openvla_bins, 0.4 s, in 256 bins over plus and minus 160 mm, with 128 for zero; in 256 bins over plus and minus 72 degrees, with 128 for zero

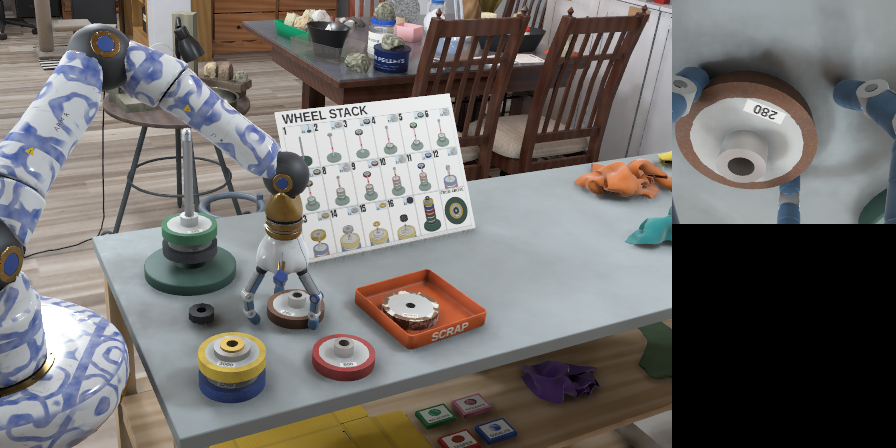R -95 147 1322, -7 89 44, -87 -27 41, 96, tips 0 -64 147, 40 23 147, -47 34 147. Base. Camera 732, 6 -90 -44

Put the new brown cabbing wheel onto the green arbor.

129 111 120 128 128 128 106 128 124 127 138 134 131 114 128 130 128 128 128
